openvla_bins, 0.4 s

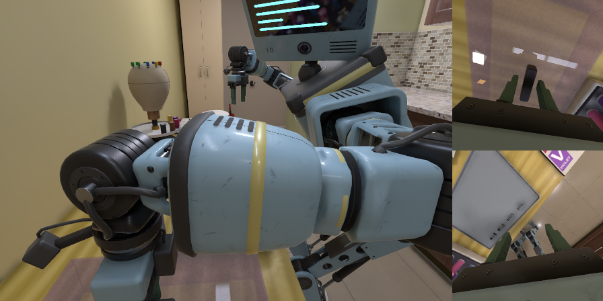R 60 -243 1111, 2 93 38, 60 -31 74, 70. L -103 213 304, 2 93 37, -7 -37 93, 39. Base. Camera 414, -2 -93 -38

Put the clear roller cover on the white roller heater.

128 128 128 128 128 128 163 128 129 128 128 126 127 28 128 128 128
